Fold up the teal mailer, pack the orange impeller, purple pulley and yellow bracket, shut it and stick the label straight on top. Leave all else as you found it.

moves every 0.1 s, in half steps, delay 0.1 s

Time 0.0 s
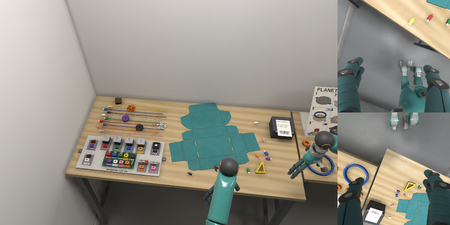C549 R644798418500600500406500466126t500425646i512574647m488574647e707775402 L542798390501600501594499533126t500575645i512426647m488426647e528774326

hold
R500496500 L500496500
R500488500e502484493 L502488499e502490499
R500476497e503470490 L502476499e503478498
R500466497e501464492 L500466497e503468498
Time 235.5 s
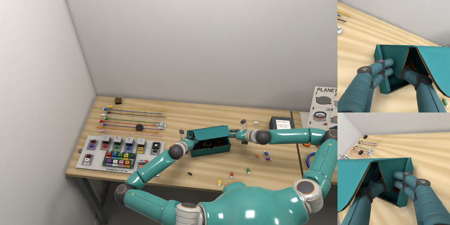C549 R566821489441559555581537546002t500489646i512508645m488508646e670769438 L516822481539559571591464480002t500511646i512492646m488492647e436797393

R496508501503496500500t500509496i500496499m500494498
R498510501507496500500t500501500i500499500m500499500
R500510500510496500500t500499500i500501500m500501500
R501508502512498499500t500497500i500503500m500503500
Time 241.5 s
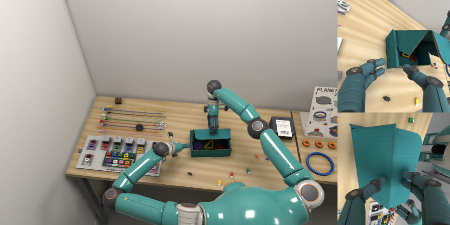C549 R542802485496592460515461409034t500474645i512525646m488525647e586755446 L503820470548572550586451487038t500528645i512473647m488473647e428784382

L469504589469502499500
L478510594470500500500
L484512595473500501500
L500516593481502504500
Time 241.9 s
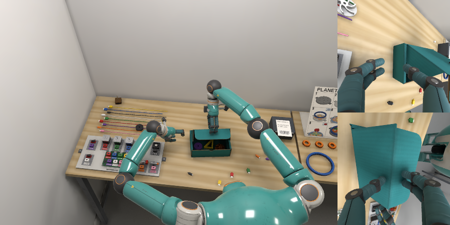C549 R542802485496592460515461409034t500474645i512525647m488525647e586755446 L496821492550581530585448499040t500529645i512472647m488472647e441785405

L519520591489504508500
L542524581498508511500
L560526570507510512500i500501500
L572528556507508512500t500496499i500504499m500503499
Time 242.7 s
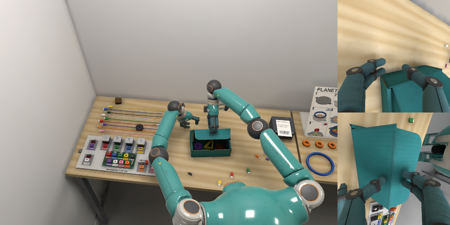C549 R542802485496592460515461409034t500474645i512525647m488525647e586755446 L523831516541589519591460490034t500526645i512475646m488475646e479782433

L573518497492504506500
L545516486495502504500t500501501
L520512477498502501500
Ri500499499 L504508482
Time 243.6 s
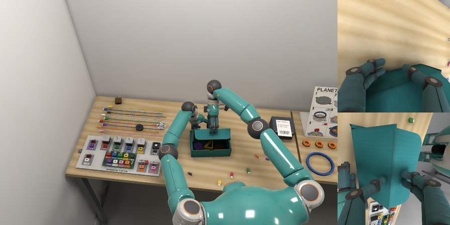C549 R542802485496592460515461409034t500474645i512524646m488525647e586755446 L534835512539591514592463489037t500528646i512474646m488474647e485783434

R503500498516512501500i500502501 L514500495500512500500
R507498492520514503500 L517500492500514500500
R504500492522516503500 L520500490500516500500
R503502490527516502500e564448499 L519500488500518500500
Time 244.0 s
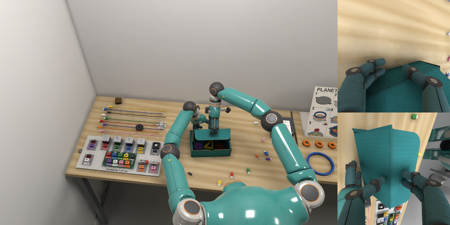C549 R543802484492596475506475403036t500473646i512526647m488526647e603745449 L538835511540591510590463480037t500528646i512474646m488474647e488783435

R503506490531512501500 L514500492500512500500
R503510490533506500500i500501500
R501514492533502500500
R501518494533500500500
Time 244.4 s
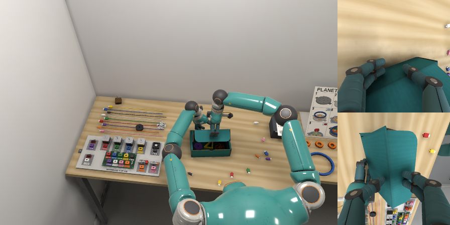C549 R543804483490599499500499400036t500473646i512527646m488526647e613734447 L540835509541591508589463475037t500528646i512474646m488474647e489783435

R501522494531500501500
R501528494527498499500
R502532499
R500534503500500500500i500498501
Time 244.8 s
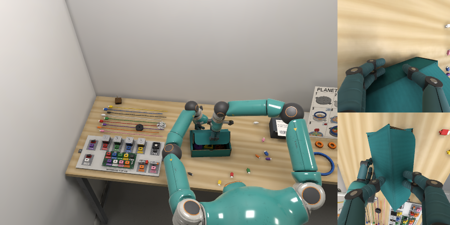C549 R543809481490598517501517401037t500473646i512528646m488526647e615730445 L539835509541591508589463475037t500528646i512474646m488474647e489783435

R500536510491500502500
R500532517488500501500
R501522514492500499500i500496500 L500500500500502500500
Rm500497500 Lt500499499
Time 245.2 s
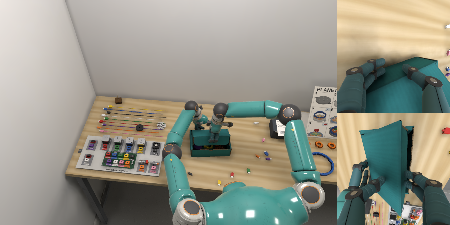C549 R543814483489599510500510401039t500473646i512529647m488529647e614736448 L539835510541591508589463475037t500527646i512474646m488474647e489783435

Ri500494499m500496500
hold
Ri500493499m500495500
R502512499509502498500i500493499m500495499
R502520493517502500500i500493499m500495499
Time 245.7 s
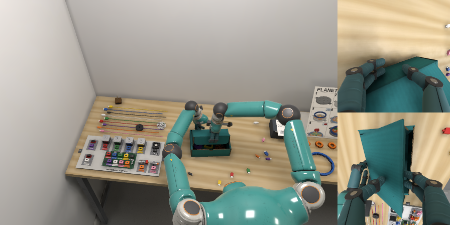C549 R543815483489599511500511401038t500473646i512528647m488528647e614735448 L539835510541591508589463475036t500527645i512474646m488474647e490783435

R503522490523502500500i500494499m500495499 Lt500500501
R502522489524502499500i500494499e484470485
R502524486526502498500 Lt500501501
R504524485529502498500
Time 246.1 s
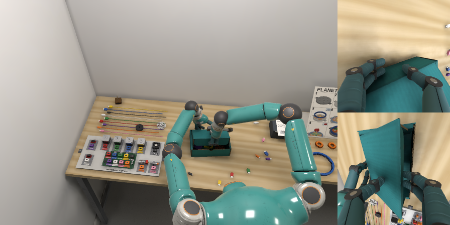C549 R543819480490596527499527404037t500472646i512525647m488526646e612729444 L539835510541591508589463475036t500527646i512474646m488474647e489783435

R504520485527500499500t500502500
R502518486524500499500t500504499
R501512492514500499500i500497499m500498500
R500506497t500505499i500498499m500499500
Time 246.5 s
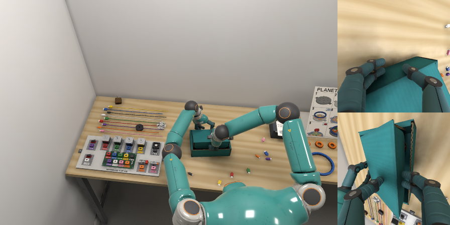C549 R543822477490589544499544410038t500470646i512524646m488524646e607725441 L539835510541591508589463474037t500527646i512474646m488474647e489783435

Rt500506499 Lt500500499
Rt500506499
Rt500507499i500498500m500499500
R502506496492496499500i500498500m500499500
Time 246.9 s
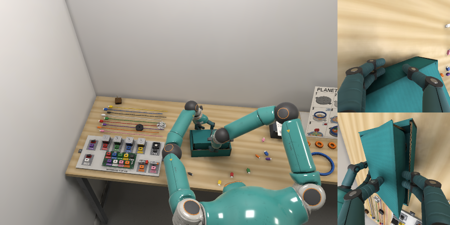C549 R543823477490589545499545411037t500470646i512525646m488525647e607725441 L539835510541591508589463474036t500527645i512474646m488474647e489783435

R506510491482490499500t500507498i500499500m500500499
R506512491474492499500t500508499m500499500
R502514493470496497500t500508498
R501516494469498499500t500506499m500499500
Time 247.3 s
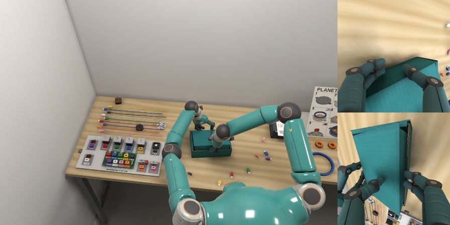C549 R544824475489595530503530405039t500471646i512528647m488527647e612729444 L539835509541591508589463474037t500527645i512474646m488474647e489783435

R500518497469500499500t500507498i500495499m500495499
R499520496467500500500t500507498i500495499
R499524496469498499500t500508498i500495499m500494498
R499514498479498498500t500507499m500496499
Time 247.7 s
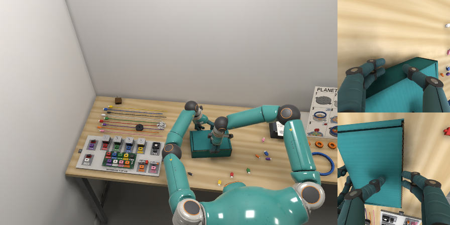C549 R544827474489599509504509401032t500475645i512524646m488523646e614737449 L539835509541591508589463474037t500527645i512474646m488474647e489783435

R500510497490500500500t500504500m500498500
Rt500501500i500499500m500501500
Rt500499501i500501501m500502501
R500504500t500499500i500501501 L498498501t500498500i500503500m500504499
R500486500t500502500i500499501m500499500 L484476509502494499500t500496500i500505500m500506499
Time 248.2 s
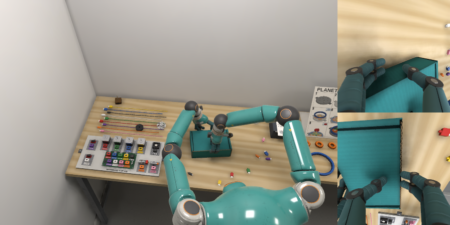C549 R544828474489599505504506400028t500477645i512523645m488522646e615739449 L539835509541591508589463474037t500527645i512474646m488474647e489783435

R500464500i500498500 L468448517503490500500
R498440501t500504499i500496499m500496499 L450426510506490501500t500496500i500505500m500505500
R500434500t500505499i500495499m500496499 L440420493507492500500t500496500
R500440500t500498501i500501501m500501501 L439426486507494500500t500499500i500501500m500501500
